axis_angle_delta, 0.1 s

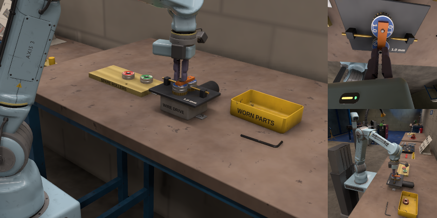R 471 -191 108, 1 -1 -100, 32 -95 1, 8. Camera -307 -804 478, 68 59 -43, 66 -75 2

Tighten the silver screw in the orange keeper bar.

position: -0.4 -0.2 0.0; rotation: 0.01 0.00 -1.00 25.7; gripper: 0.0
